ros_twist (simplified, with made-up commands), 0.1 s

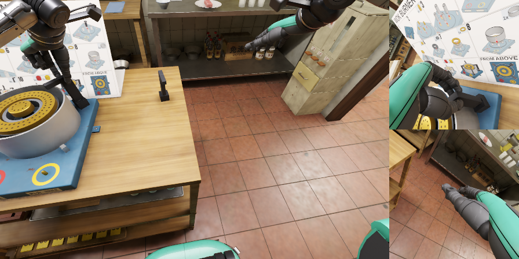R 549 -299 178, -1 1 -100, 100 0 -1, 27, tips 68 88 87, 31 126 112, 6 134 118, -20 126 113, -45 107 98. L 619 275 136, -9 12 -99, -73 -69 -2, 8, tips 15 -35 125, 24 -58 125, 6 -58 126, -10 -43 56, -22 -42 51. Base. Head -10 42. Camera 147 -14 424, 62 -13 -78, -17 -99 3

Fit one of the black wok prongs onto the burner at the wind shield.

right_twist: {linear: {x: 0.000, y: 0.000, z: 0.000}, angular: {x: 0.00, y: 0.00, z: 0.00}}
right_gripper: {position: 0.027}
right_thumb: {thumb_x: 0.000, thumb_y: 0.000, thumb_z: 0.000}
right_index: {index_x: 0.000, index_y: 0.000, index_z: 0.000}
right_middle: {middle_x: 0.000, middle_y: 0.000, middle_z: 0.000}
right_ring: {ring_x: 0.000, ring_y: 0.000, ring_z: 0.000}
right_little: {little_x: 0.000, little_y: 0.000, little_z: 0.000}
left_twist: {linear: {x: -0.003, y: 0.001, z: -0.014}, angular: {x: 0.00, y: 0.00, z: 0.00}}
left_gripper: {position: 0.000}
left_thumb: {thumb_x: -0.002, thumb_y: 0.015, thumb_z: 0.010}
left_index: {index_x: 0.000, index_y: 0.000, index_z: 0.000}
left_middle: {middle_x: 0.000, middle_y: 0.000, middle_z: 0.000}
left_ring: {ring_x: 0.000, ring_y: 0.000, ring_z: 0.000}
left_little: {little_x: 0.000, little_y: 0.000, little_z: 0.000}
cmd_vel: {linear: {x: 0.000, y: 0.000}, angular: {z: 0.00}}
head: {pan: 0.00, tilt: 0.00}
